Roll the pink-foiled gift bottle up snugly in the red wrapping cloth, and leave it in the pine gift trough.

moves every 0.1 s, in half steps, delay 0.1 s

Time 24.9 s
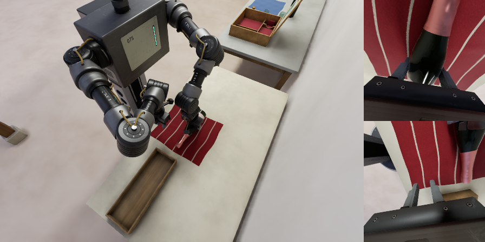C559 R466702360501600500584499446029e458619303 L512719370512597518416500555067e526616401

hold
hold
hold
L500494500
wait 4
L497500501500500500519
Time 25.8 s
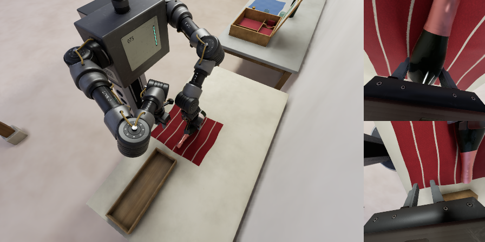C559 R466702360501600500584499446029e458619303 L512719370512598518416500555067e526615401

hold
hold
hold
R499504502 L502490501497500501500
R495508502499500502500e506496502 L502472501494500504500
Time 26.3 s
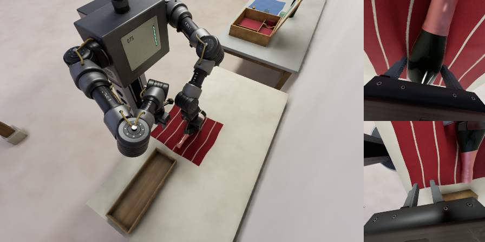C559 R466702360501600500584499446029e458619303 L511719370512598518416500555086e526616401

R491514507e512492507 L498448506491498507460
R488518510e514494507 L489424511486498510460
R485522511e514498507 L475422527482500513460
R483524511e515498510 L452442548480500514460
R484526509e519494513 L434476567485500511467
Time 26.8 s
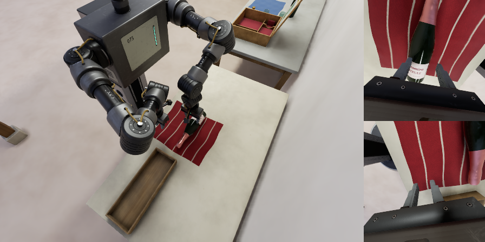C559 R463707362500600500584500446029e460618305 L508704373505600507416500554055e536605408

R486528510e519496511 L429504580490500509500
R486528508502500501500e511504511 L430524585
R489528507 L432532585
R490530505 L434544580
R490528505 L446556565
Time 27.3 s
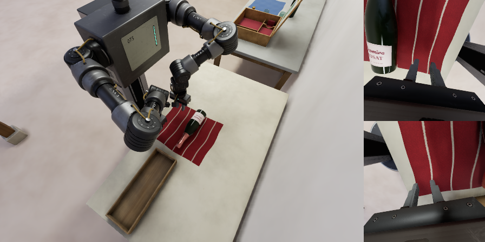C559 R460714364500600500584500446029e464620308 L490707394500600500416500554029e542609412

R494530504 L459564547
R497530503 L478562526e484554492
R497526501 L490550509
R497520501 L497532503
R499514502 L497516501
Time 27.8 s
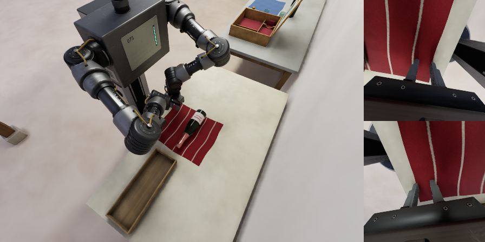C559 R459722365500600500584501446029e462628309 L483721402500600500416500554029e536623409

hold
R500504500 L500502500
hold
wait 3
R503502499500500500490 L503504499499500502490
R505502498500500500490 L505504498499500502490
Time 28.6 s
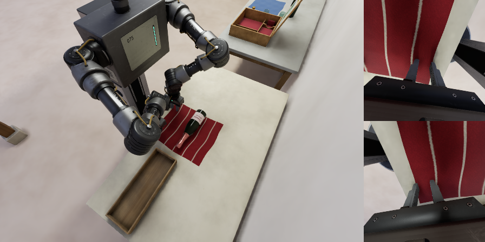C559 R458722365500600500584500446029e462629309 L483722402500600500416500554029e536625409

R508504496500500500490 L506504496500500500490
R508504495500500500493 L508504496
R508504495500500500490 L508504495502500501491
R509502493 L510504495
R509504493500500500491 L511504493500500500495
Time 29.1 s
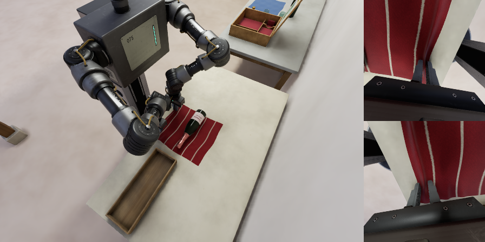C559 R460722364500600500584500446019e461629308 L484722401499600500416499554010e537624410

R508504495500500500495 L511504493500500500495
R506504496500500500495 L508504496500500500500
R505504498500500500495
hold
hold
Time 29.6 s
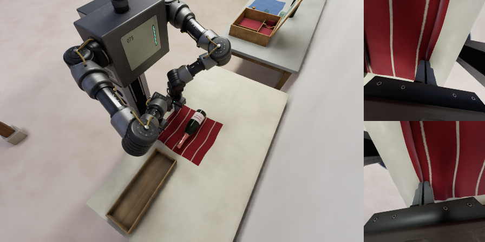C559 R461722363500600500584500446002e460628307 L485722400499600500416499554002e539624411

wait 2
R503488497 L505488498
R506468496 L508468496
R511438493 L512438492
R516418491 L517418489
R526410482 L528410483
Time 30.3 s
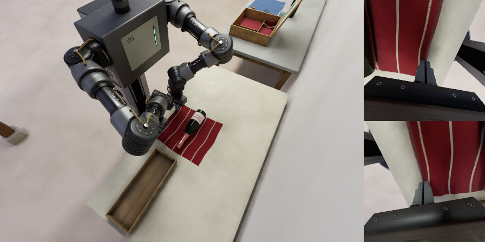C559 R463716362500600501584500446002e461622307 L487716399499600500416499554002e540619411

R537414475 L536414477
R551422468 L549422467e524418528
R559432462 L557434462e524430533
R568444455 L568446455
R571460452e481458495 L573462453
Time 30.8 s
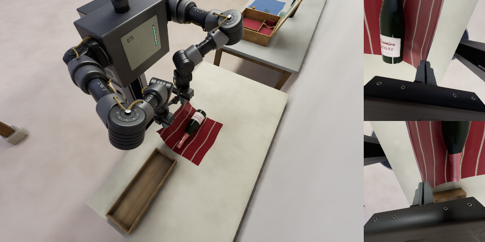C559 R473695355500600500584500446002e457600303 L498695393499600500416499554002e546598417

R579478448e490474498 L580478447
R580498447e501494503 L580496447
R577520448 L578520450
R571538452 L573540453
R560556460 L560556460
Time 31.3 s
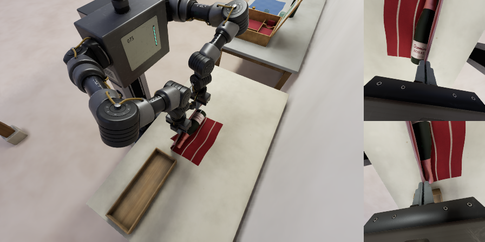C559 R493691343499600501584501446002e455595302 L517691380499600501416499554002e551595423

R545562470 L545562470
R528554483 L528552483
R514536490498500499532 L514534490499500497532
R504518495 L503516497
hold
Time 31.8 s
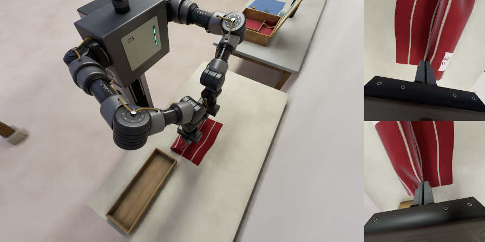C559 R504703336499600501584501446003e460605305 L528704373499600501416499554002e550604421

hold
R499500502 L500500500
hold
hold
hold
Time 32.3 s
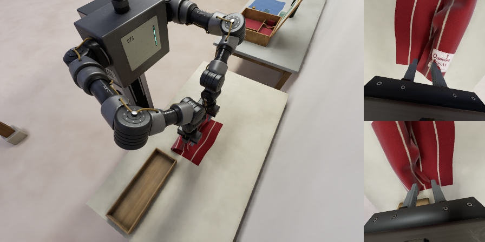C559 R504704336499600500584501446034e460606305 L528704373500600501416499554034e550605421

R500498500 L498498499
R501488503 L498488499499500502500
R504476508503500497497 L496476500497500503497
R511474523511500493500 L483474506492500505500e516480521
R516478542517500489500 L468480511483500511500
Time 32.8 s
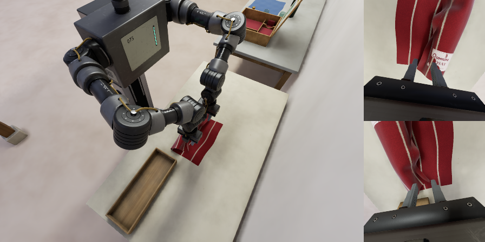C559 R504702336500600501584500446032e460604305 L528702373499600500416499554032e551604422

R524488562523500485500e487508489 L455490513475500516500
R530498573529500481497e485522488 L448498515471500519497
R534502579531500480500 L442502517469500520500
R532502574529502479500 L443502515470500519500
R526502561526502482500 L454502515477500517500
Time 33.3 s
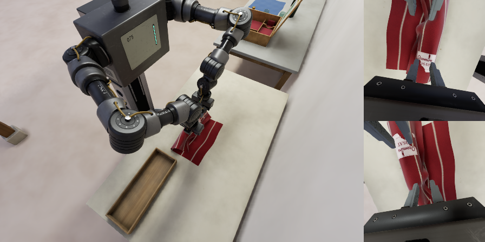C559 R510699351513597521584500446028e456608302 L516699376486597479416500555028e560606435

R519500546520500486500 L466500511482500513500
R511500523 L483500504491500507500
L493500502497500503500
hold
hold
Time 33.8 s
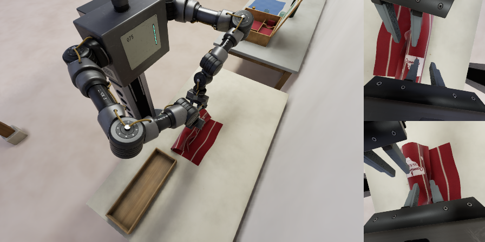C559 R514699361522591534584500446028e455614301 L509700378478591466416500554028e564613443

R497504501 L497516501
R497508501 L497530503
L497532503
L505522498
L523512483
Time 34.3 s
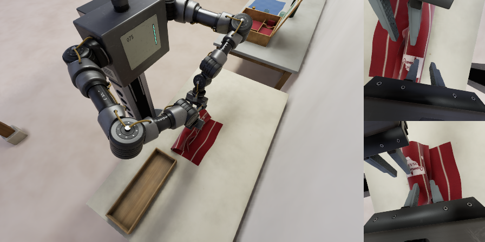C559 R514701361522591534584500445028e454615301 L508704378478591466416500555028e564617443

L547506471
L562508461
R500502500 L565510458
R489504507 L565510458
R481510510 L563502457
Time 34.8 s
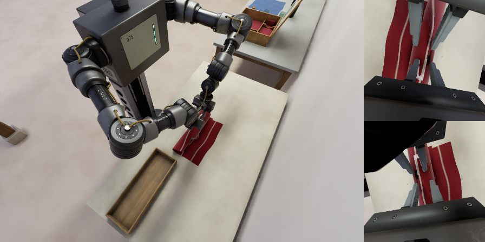C559 R514701362522591534584500445028e454615301 L519705371478591466416500555028e564617443

R498520499 L564500460e495492485
R525530484 L562504459e492490482
R550524470 L558490464
R562508461 L544476474
R560508459 L505474498
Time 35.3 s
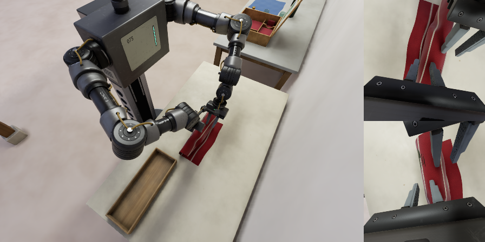C559 R517705360523591534584500446028e455618301 L535704361477591467416499555028e563615440

R560512460 L471484519
R560508459 L460496526
R562502459 L471508519
R563502457e535492532 L499522502
R562504459e542494537 L526530482
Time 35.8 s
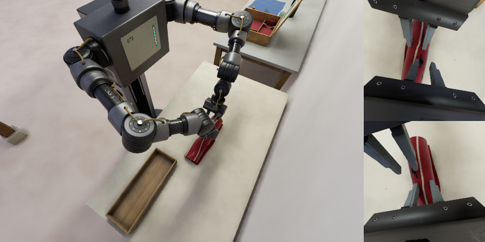C559 R533705349522591534584500446028e463618307 L531701364478591466416500554028e564614442

R555490463e537490533 L549522467
R540476472e521484525 L559510462
R506474496e501484498 L562506461
R471486519e474490478 L562510461
R459498525e471500470 L562508459
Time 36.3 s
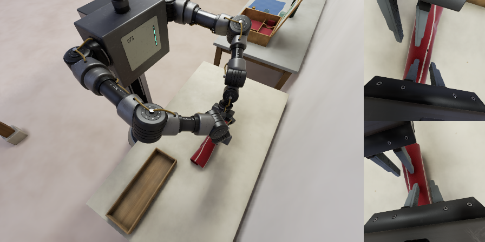C559 R543701343522591534584500446028e469615313 L542705356478591466416500555028e561616437

R470506519e480506480 L562504459
R497522501e499510502 L565502458
R527532485 L562504459
R547522471 L551490468
R553510466 L533474480
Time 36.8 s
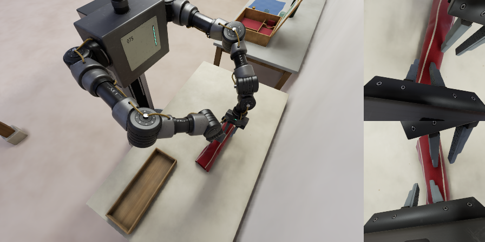C559 R539704345522591534584500446028e467617311 L558705346477591466416499555028e553617425

R549508465 L522464498
R544510469 L519464518
R537510475 L524466539
R528510483 L526466557500500500540
R514508492 L527470572500500500540
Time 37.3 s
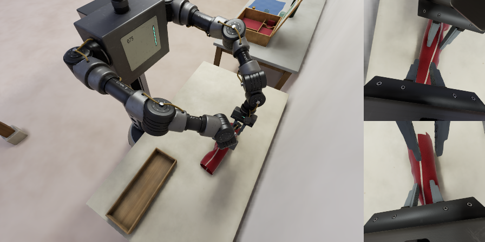C559 R552705337522591534584500446028e477619323 L564697348478591466416500554028e555612427

R503502499 L526468580500500500540e549466585
R499486502 L521474581499500502540e543466584
R500470500500500500540 L517478575499500502540e534474579
R498474495500500500540 L512486564500500500539
R496490494500500500540 L506490551
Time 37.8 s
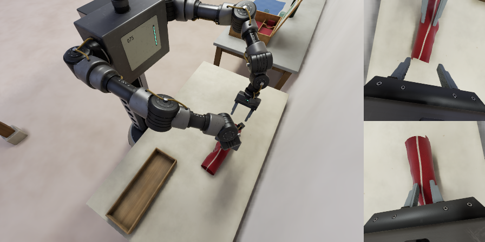C559 R554702336522591534584500446028e478617325 L570690367478591465416500554075e566604448

R496500494500500500540 L502490535
R496502494500500500540 L500494522
R497502497500500500540 L500498511
R499500497500500500526 L500500504
hold
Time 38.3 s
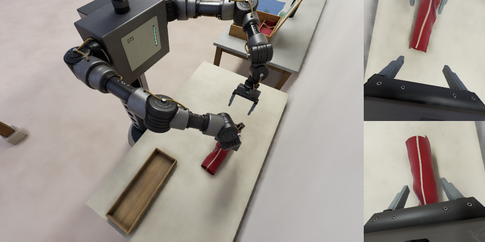C559 R553701335522591534584500446088e477616323 L571688376478591465416500554100e569603457

hold
hold
hold
R504520508500502500500
R507544515500504500495
R512568526500504500500
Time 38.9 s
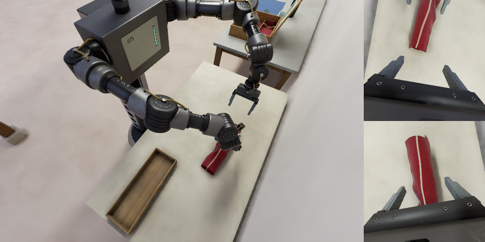C559 R553702335522591534584500445100e478617324 L571688376478591466416500554100e569602457

R517574528500502500492
R515562523
R511542515
R506520507
hold
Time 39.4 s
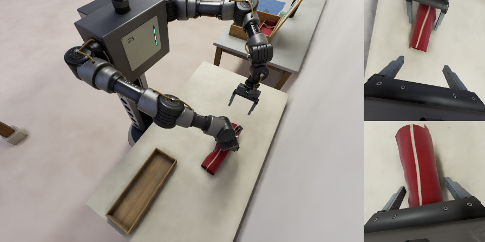C559 R556718340522591534583500444096e483630335 L571688376478591466416500554100e569602457

hold
R500500500501500498463
hold
R500498500500500500500
hold
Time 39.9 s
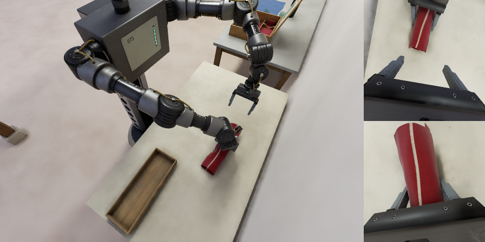C559 R557719341523591534583500444069e482630335 L571688376478591466416500554100e569603457

hold
hold
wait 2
R497498501
hold
hold
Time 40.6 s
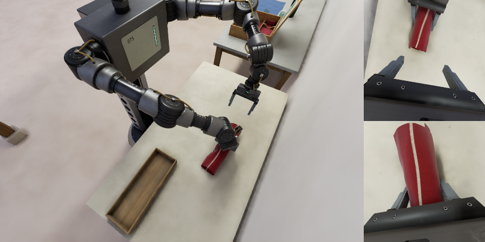C559 R557719341523591534583500444069e483630335 L571688376478591466416500554100e569603457

hold
R497486501
R496474500
R491450496
R482430491
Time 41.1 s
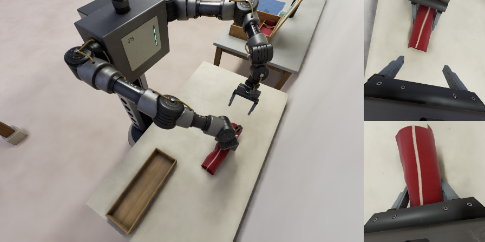C559 R556716341523591534583500444069e482629334 L571688376478591466416500554100e569603457

R464412482
R447412476e444428411
R431428468
R417450465502498501500
R408472461
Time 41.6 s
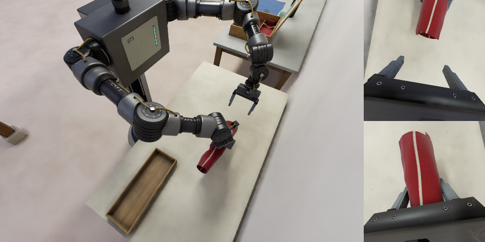C559 R544699335523592533583500444069e470614314 L571688376478591466416500554100e569602457

R401486457
R395494454500498500500
R395494454
R397494455
R397496455502498501500e405490456 Le500498500
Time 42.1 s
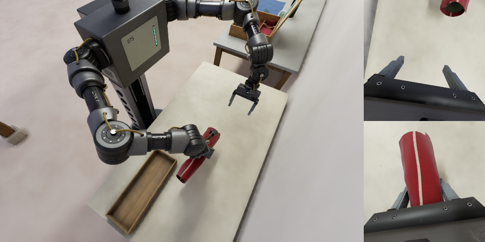C559 R519697323523592533583500445069e447611296 L571688375478591466416500554100e569602457

R398496453e404486460
R397494455e402486465
R397496455e402490472
R399492456500498500500
R397496455500498500500
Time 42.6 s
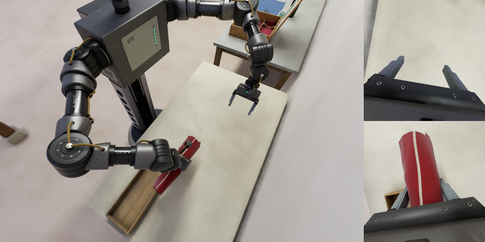C559 R493697311522591534584500446069e422609286 L571688375478591466416500554100e569602457

R397496455
R397494455
R399494456500498500500
R403494457
R413494463
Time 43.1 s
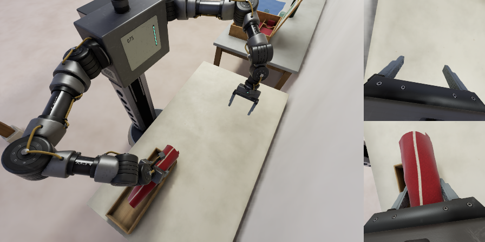C559 R467697299522591534585500447069e397608283 L571688375478591466416500554100e569602457

R432496470
R456496481
R478494492
hold
hold
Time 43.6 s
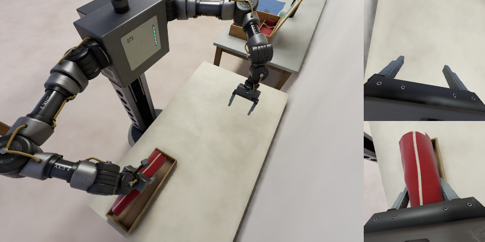C559 R454697293522591534585500447069e384608285 L571688375478591466416500554100e569602457

R502494501
hold
R500496500
R499510502
R499528502e508504496
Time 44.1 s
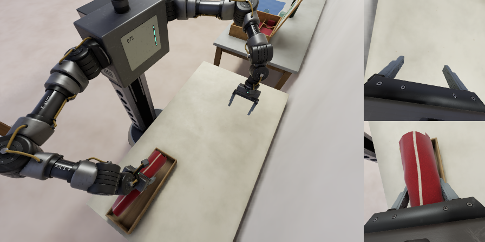C559 R454697293522591534585500447069e384608285 L571688375478591466416500554100e569602457

R499548502
R500560500
R498560499
R498550499
R500532500
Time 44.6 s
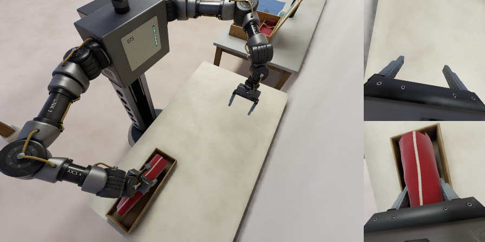C559 R454712293521591535585500447069e388613284 L571688375478591466416500554100e569602457

R499518502
R499510502
R499506502
R500506500
R500508500
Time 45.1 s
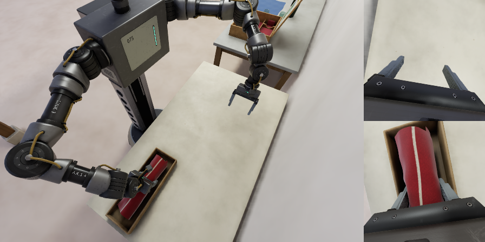C559 R454716293522591534585500447068e390616284 L571688376478591466416500554100e569602457

hold
hold
R501498498500500500500
hold
hold
hold
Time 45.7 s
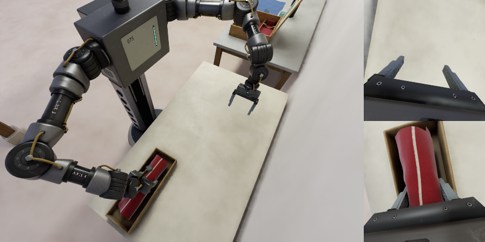C559 R454716293521591535585501447068e390616284 L571688375478591466416500554100e569603457

R500496500500500500500
hold
hold
hold
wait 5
R499498502500500500516
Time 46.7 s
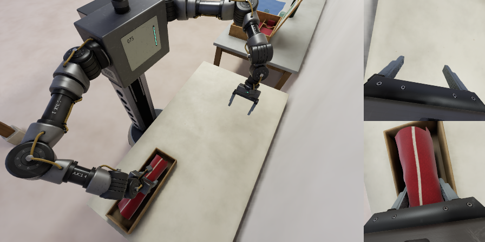C559 R454716293521591535585501447068e390616284 L571688376478591466416500554100e569602457

hold
hold
hold
hold
R500494500
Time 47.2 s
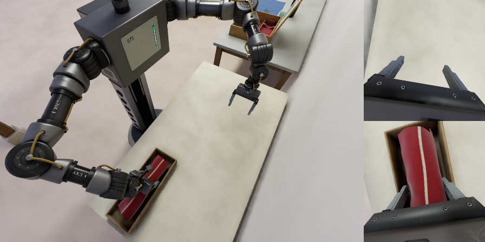C559 R454716293521591535585501447084e390616284 L571688376478591466416500554100e569602457

R500480500498500499500
R499454502
R499428502498500499510
R499410502
R500404500502500501521
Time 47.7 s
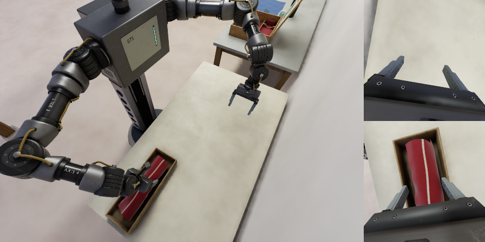C559 R454705293522592534585499447084e387613284 L571688376478591466416500554100e569602457

R500402500
R500408500
R500428500e490468503
R499452502e497472503
R499478502e497484501
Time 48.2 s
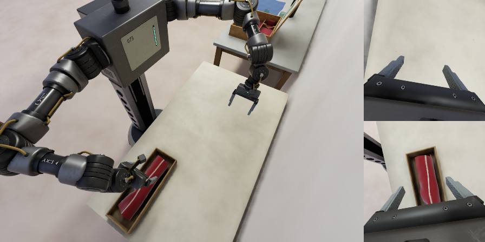C559 R454683293522591534585500447105e381604285 L571688376478591466416500554100e569602457

Re498496499
hold
hold
R500500500
hold
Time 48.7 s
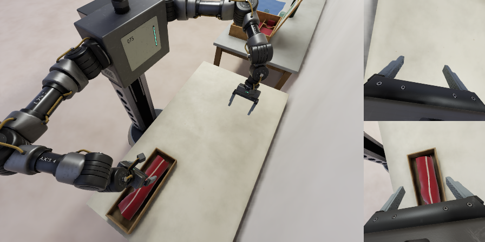C559 R454681293522591535585500447105e381602286 L571688376478591466416500554100e569602457

hold
hold
hold
hold
hold
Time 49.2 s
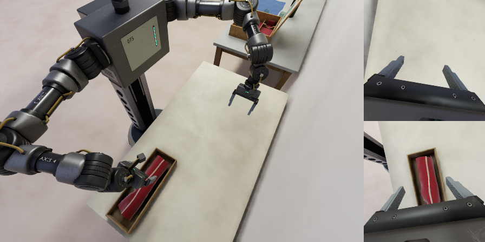C559 R454681293521591535585500447105e381602286 L571688376478591466416500554100e569603457

done
